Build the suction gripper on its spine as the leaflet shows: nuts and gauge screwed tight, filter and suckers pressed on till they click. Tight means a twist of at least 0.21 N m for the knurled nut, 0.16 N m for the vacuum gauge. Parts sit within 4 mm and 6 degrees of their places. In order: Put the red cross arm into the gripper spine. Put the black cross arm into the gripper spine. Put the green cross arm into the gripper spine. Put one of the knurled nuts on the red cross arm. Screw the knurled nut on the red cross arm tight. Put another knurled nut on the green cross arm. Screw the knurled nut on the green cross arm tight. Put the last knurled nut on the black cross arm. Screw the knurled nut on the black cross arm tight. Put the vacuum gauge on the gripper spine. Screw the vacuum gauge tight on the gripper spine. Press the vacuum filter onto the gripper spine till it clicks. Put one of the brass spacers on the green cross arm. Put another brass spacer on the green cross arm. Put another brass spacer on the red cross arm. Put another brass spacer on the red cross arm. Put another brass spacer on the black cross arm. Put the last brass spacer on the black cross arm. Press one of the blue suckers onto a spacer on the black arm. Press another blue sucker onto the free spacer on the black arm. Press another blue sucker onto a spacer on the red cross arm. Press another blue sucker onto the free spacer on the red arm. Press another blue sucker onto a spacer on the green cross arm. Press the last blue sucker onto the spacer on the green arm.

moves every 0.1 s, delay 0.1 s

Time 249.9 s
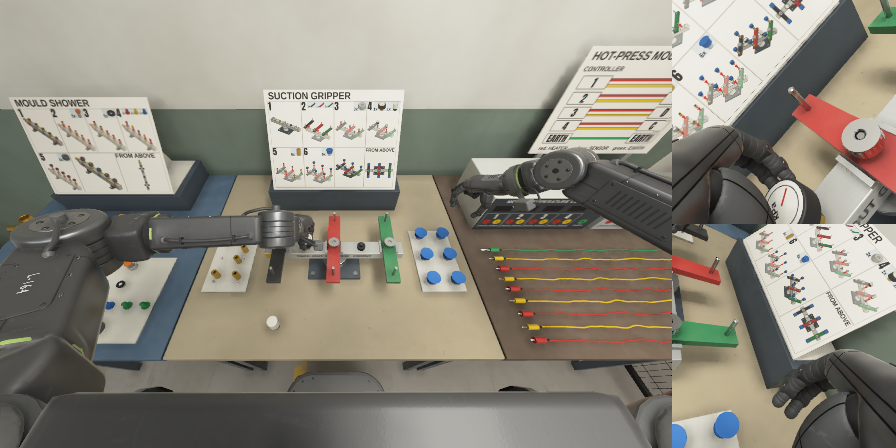C552 R584610348500600500436500577040t513513605i520565606m505565605r491534555l482533550e627560262 L482633339500600500481500402035t512484604i520437605m505436605r492466552l483467547e404575298 E500552

L498500499499543500500t501486498r500500498l500500498
L499500498499560500500t500487498i499505499m500506499r500500498
L499500498499566500500t500489498i499503499m500505499r500500498l500499498e490463500
L499500499500563499500t499492498m500504499r500499498l500499499
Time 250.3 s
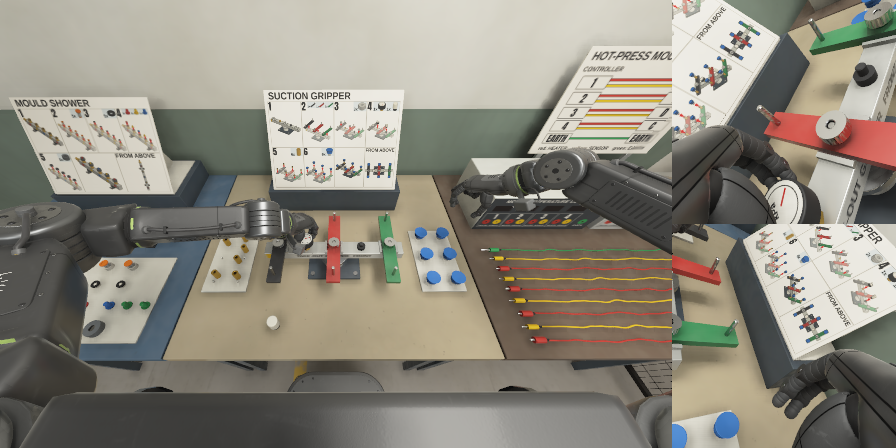C552 R584610348500600500436500577040t513513605i520565606m505565605r491534555l482533550e627560262 L482633339499600498439498421035t513484605i520437605m505436605r492466549l482467544e400570296 E500552

L498499501501558498500t500493499i500503500
L498499502501555498500t500492499l500499500e512491511
L499499502500559498500t500488498i500505499m500506499r499499499
L500499501499565498500t498487498i499506499m500507499
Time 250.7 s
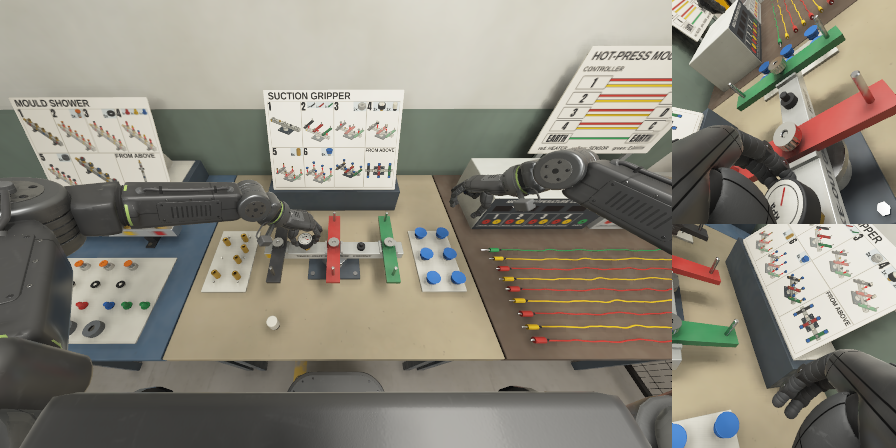C552 R584610348500600500436500577040t513513605i520565606m505565605r491534555l482533550e627560262 L481633339498600500403498477035t515484604i520437605m505435605r492465548l482466543e400561298 E500552

L501499500499570497500t497488498l500499499e537522522
L501499500499561497500t497492499i499504500m500504499
L502499500499522498500t499498500i500501500m500501500l500501500
L502499500500478499500t500501500i500499500m500499500l500501501e488496493
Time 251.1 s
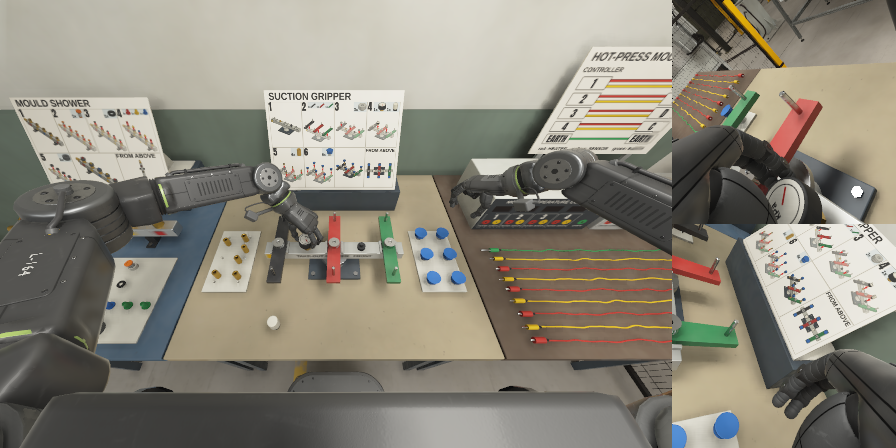C552 R584610348500600500436500577040t513513605i520565606m505565605r491534555l482533550e627560262 L481633339499600500412499547035t516484605i520437605m505436605r491465547l482465543e410567304 E500552

L501499499500446500500t499501500i500498500m500498500
L499499498501435500500t499501500i500498500m500497500e471474484
L499499497501438499500t500501500i500497500m500497500
L500498497500444498500t501502500e487478492
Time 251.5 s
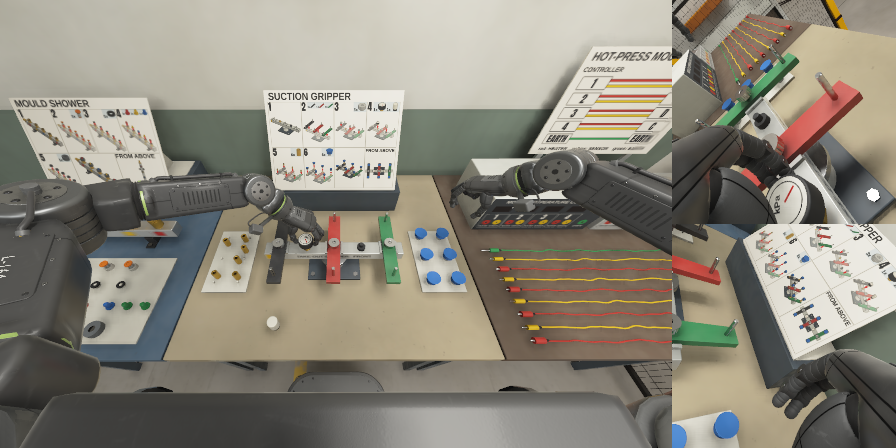C552 R584610348500600500436500577040t513513605i520565606m505565605r491534555l482533550e627560262 L481634339497600500400497494040t515487605i520434605m505433605r491465547l481466544e404563300 E500552

L502498496500448498500e488504490
L502499497500443498500t499502500r500501504l500500502e489527488
L500499499501436499500t497496500i500504500m500504500r500502508l501502507
L499498502503430499500i500505500m500505500
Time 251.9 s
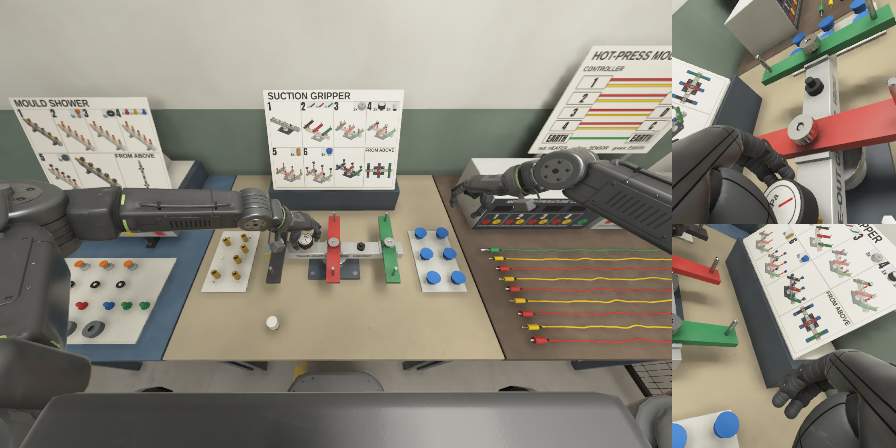C552 R584610348500600499436500577040t513513605i520565606m505565605r491534555l482533550e627560262 L481634338498600497423497437044t515489605i520433605m505432605r491465549l481466545e399561297 E500552

L499497502503435499500t498499500i500502500m500502500l501501504
L500498501503455499500t500496499i499501500m500502499
L499498500502483500500t501490498i499503499m500504498r500499498l500499498
L499500499500519501500t501483497i499507499m500507498r500500497l501500498e493491497
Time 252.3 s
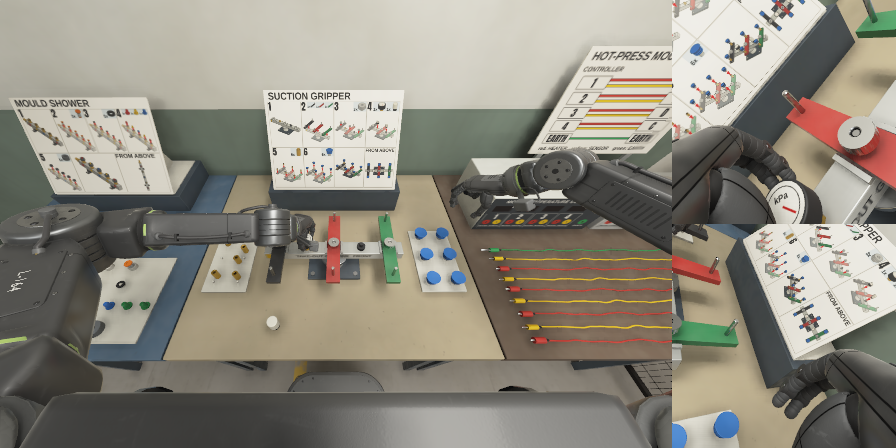C552 R584610348500600500436500577040t513513605i520565606m505565605r491534555l482533550e627560262 L481633339501600499477500403038t512486605i520436605m505435605r491467555l482468550e403572297 E500552

L499500499499546501500t502485497l501500498
L499500498499563500500t501483497i500508499m500508499r500500498l501500498e486467496
L499500498500568499500t501484497r500500498e494457503
L499500500500563498500t501485497i499507499r500500498l500500498
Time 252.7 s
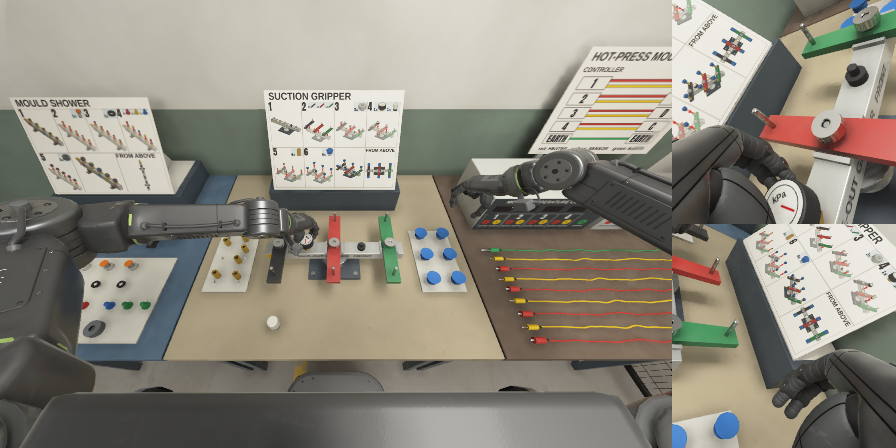C552 R584610348500600500436500577040t513513605i520565606m505565605r491534555l482533550e627560262 L482633338498600498434498425035t512484604i520437605m505435605r491466552l483467547e400568296 E500552

L498499502501556498500t502488498i499506499m501507499r500500498l500500498
L499499502501554499500t502489498i499505499m501506499r500500498e514501511
L500499501500559499500t500489498r500499498l500499498
L501499500499566498500t498490498i499505499m500505499r500499498
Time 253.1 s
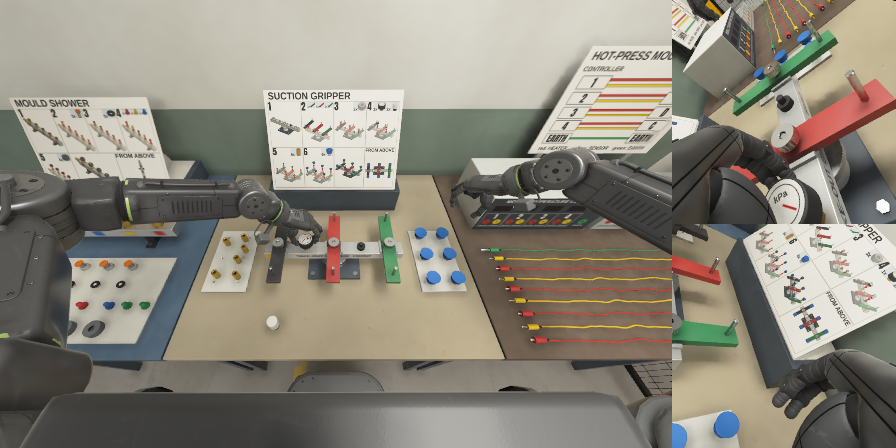C552 R584610348500600500436500577040t513513605i520565606m505565605r491534555l482533550e627560262 L481633339498600500402498482035t515484604i520437605m505436605r491466550l482467545e401559299 E500552

L501499500499570497500t497490498e538523522
L501499499499551497500t498495499i500503500m500503500
L501499499499509498500t500499500i500501500m500501500r500501501l500500501
L501499499500467500500t500501500i500499500m500499500
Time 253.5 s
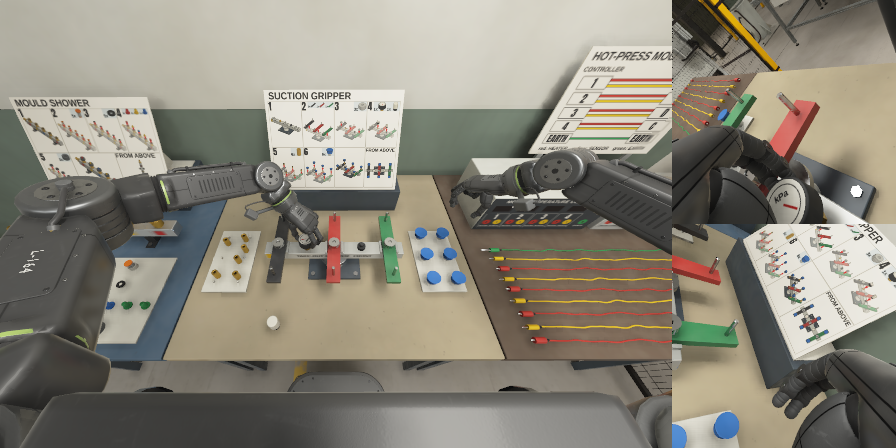C552 R584610348500600499436500577040t513513605i520565606m505565605r491534555l482533550e627560262 L481633339500600500412500548036t515485604i520437605m505436605r492466548l482466544e411565304 E500552

L500499499500441500500t500501500i500498500m500498500e470480483
L499499498501436500500t500501500i500497500m500497500
L499498498500441498500t500502500i500497500m500496500
L501498497500448498500m500498500e491478495
